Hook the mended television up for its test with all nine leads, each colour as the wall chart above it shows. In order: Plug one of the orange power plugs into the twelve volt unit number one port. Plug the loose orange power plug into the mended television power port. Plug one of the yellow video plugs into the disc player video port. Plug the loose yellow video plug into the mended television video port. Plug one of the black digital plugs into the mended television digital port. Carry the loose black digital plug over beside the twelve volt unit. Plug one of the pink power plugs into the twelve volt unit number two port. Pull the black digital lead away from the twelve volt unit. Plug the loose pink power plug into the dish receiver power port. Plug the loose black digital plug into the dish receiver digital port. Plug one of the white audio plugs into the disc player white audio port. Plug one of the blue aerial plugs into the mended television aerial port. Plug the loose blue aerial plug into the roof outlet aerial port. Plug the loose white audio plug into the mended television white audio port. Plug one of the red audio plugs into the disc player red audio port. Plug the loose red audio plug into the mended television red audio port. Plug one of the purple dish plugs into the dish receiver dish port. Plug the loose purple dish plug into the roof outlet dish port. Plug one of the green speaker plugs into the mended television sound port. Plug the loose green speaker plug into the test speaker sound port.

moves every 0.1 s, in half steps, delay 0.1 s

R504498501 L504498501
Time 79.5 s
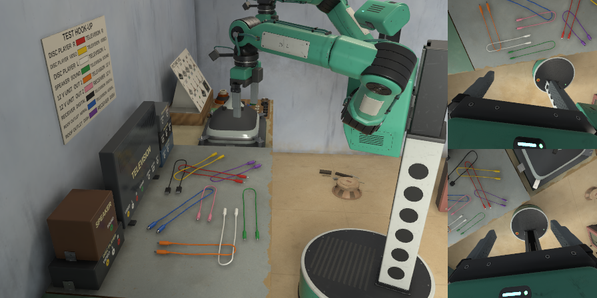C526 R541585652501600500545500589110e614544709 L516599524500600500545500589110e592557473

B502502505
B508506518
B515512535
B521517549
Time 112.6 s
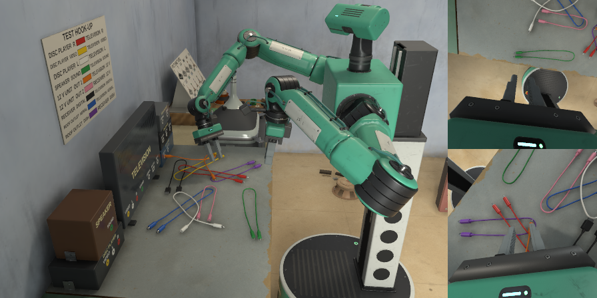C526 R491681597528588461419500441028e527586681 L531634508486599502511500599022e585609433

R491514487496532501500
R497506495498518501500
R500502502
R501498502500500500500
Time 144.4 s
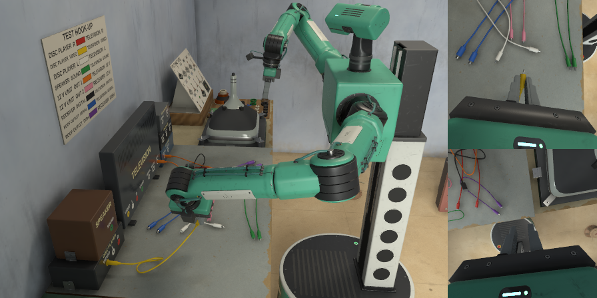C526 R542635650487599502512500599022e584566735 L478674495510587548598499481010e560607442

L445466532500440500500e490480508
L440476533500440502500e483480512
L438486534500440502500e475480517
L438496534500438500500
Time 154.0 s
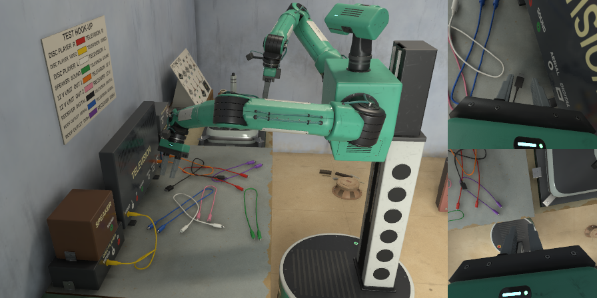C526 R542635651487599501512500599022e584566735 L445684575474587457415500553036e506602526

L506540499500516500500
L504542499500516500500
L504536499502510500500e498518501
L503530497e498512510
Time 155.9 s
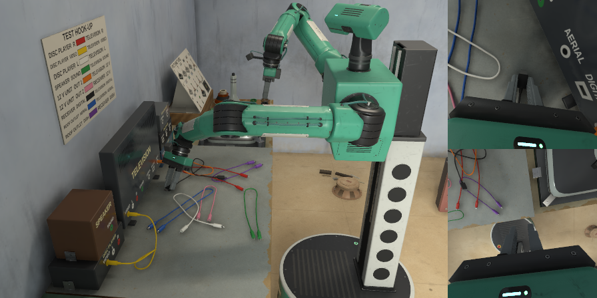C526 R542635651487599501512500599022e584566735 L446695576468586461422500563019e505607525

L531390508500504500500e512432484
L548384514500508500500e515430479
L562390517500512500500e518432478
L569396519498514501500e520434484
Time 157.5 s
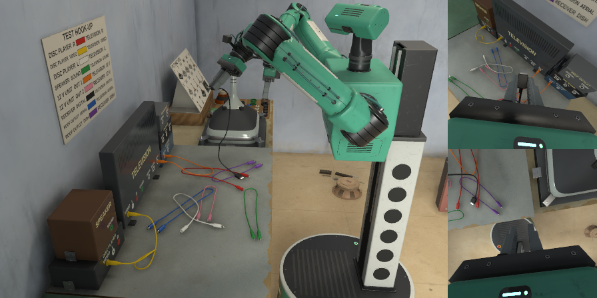C526 R542635651487599501512500599022e584566735 L490603599433566465454500589019e532547528

L528378538490516524500e560450523
L518374527492518525500e553460509
L509372523491518527500e549464502
L499378531492518525500e541472510
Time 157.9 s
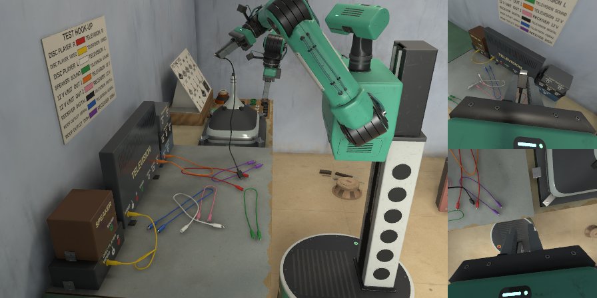C526 R542635651487599501512500599022e584566735 L495576608419550470465500594019e546534533

L490398549494516523500e528484528
L479452575497510512500e506504561
L472510598500506500500e484522591
L469556600502502492500e470538596
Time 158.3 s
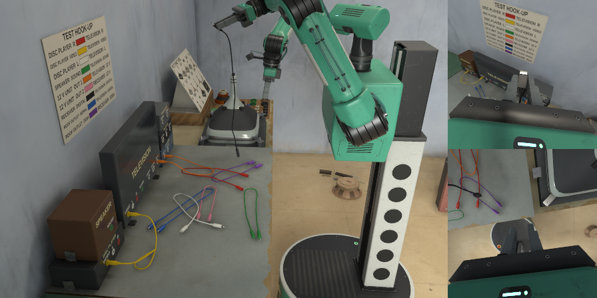C526 R542635651486599501512500599022e584566735 L493556619410537477476501597019e553531540

L474582588503500486500e464548588
L476596579506502485500e461554581
L478598573506502483500e455566573
L473600557504500483500e450572560
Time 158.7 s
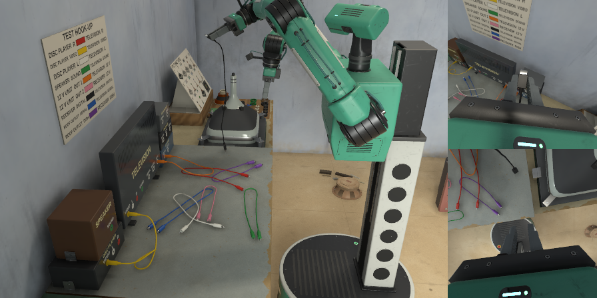C526 R542635651487599501512500599022e584566735 L486572640413545479476501597019e546540560

L465596535504500483500e452564537
L454572476503502486500e453536480
L450548420504502491500e452514426
L449532389504500493500e457506401
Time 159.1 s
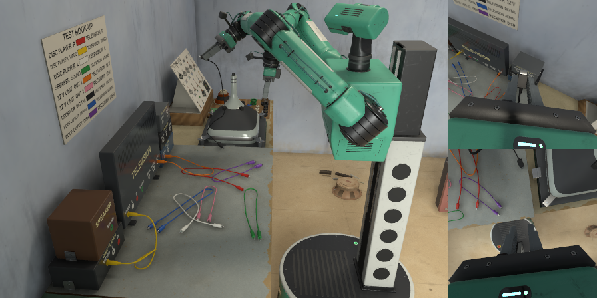C526 R542635651487599501512500599022e584566735 L478592647420556480477501597019e535552565

L452532385502500492500e463508400
L457542392502500492500e466514403
L459554397502498490500e467522407
L462568404501498486500e467532416
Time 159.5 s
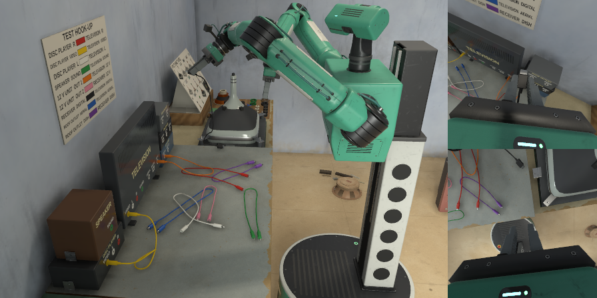C526 R542635651486599501512500599022e584566735 L467601623423561482477500597019e527554543

L464582411502500484500e468542422
L470592421504502483500e468550428
L474600430505506481500e469554433
L478606441503514480500e471560435
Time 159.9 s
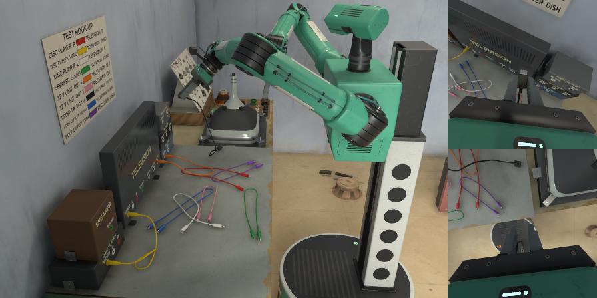C526 R542635651487599501512500599022e584566735 L459619603430570484478500597019e521562525

L481612450503520480500e474566438
L483616459503522478500e477570445
L482618465501522478500e478574457
L478618472500524482500e479574470
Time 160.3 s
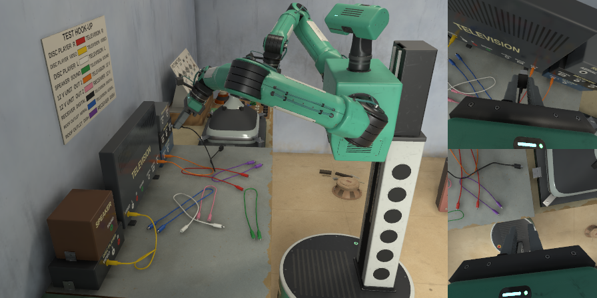C526 R542635651487599501512500599022e584566735 L454644592441580494491501600019e515576511

L474618479501524486500e480572481
L466612487502520492500e478574497
L458602494500514498500e479570509
L461576499500508500500e484556517
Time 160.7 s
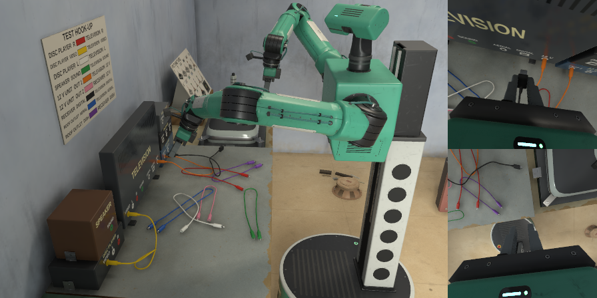C526 R542635651486599501512500599022e584566735 L447671588450587504508500600019e511591506

L471546501e489536518
L485520501
hold
hold
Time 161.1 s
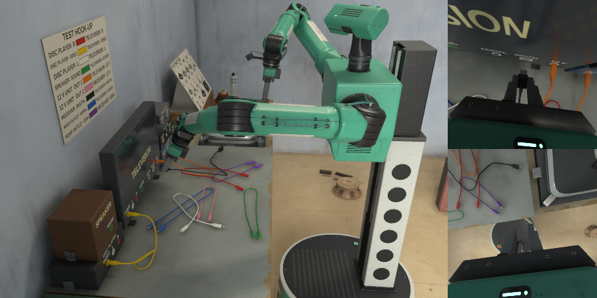C526 R542635651487599501512500599022e584566735 L441683588451587505511500599019e508600509

hold
hold
L487498501
L477498502
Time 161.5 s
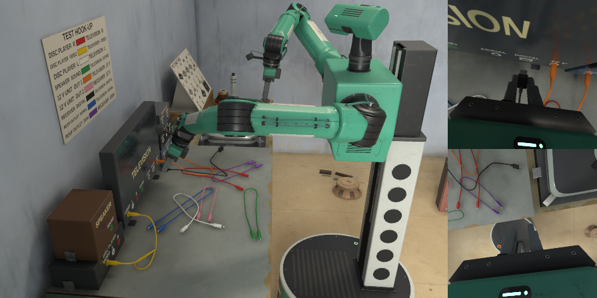C526 R542635651487599501512500599022e584566735 L441683588450587505511500599019e508600509

L479498501
L485496501
L489496501
L490496500
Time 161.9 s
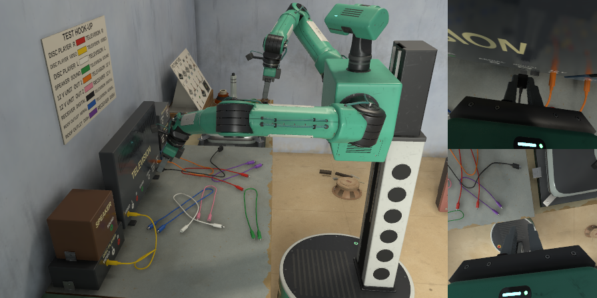C526 R542635651487599501512500599022e584566735 L436683588451587505511500599019e508601511

L490498500
L490498500
L490498500
hold
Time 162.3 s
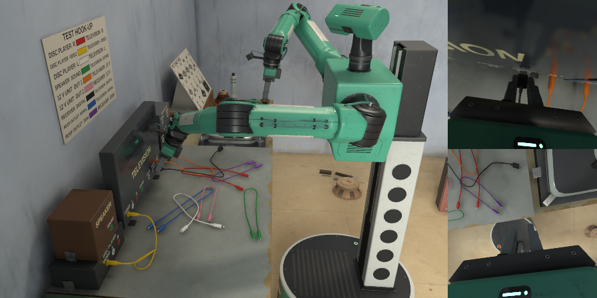C526 R542635651486599501512500599022e584566735 L434683588451587505511500599019e507602512

L492498498501500504500
hold
hold
L488498499
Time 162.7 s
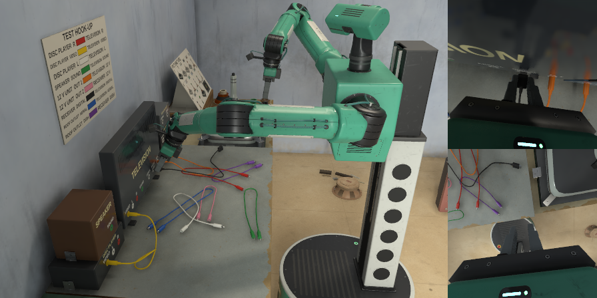C526 R542635651486599501512500599022e584566735 L434683589451587506512500599019e507602512

L484498500
L482498500
L482498500
L484498500
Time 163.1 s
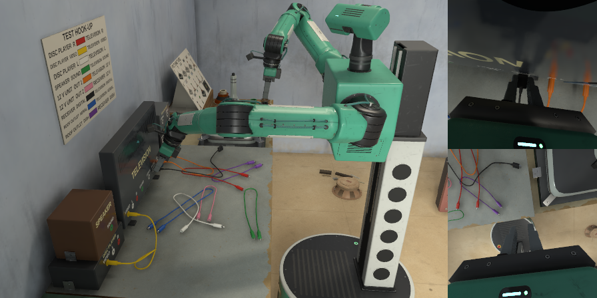C526 R542635651486599501512500599022e584566735 L433683589451587505511500599019e507603513

L486498499
L490498498
L494498499e499496504
L500498498
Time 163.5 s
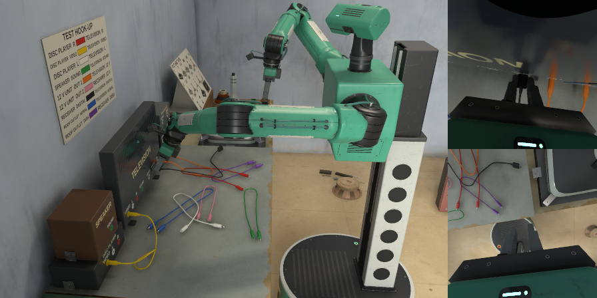C526 R542635651486599501512500599022e584566735 L433683589451587505511500599019e507603513

L505498497
hold
hold
hold
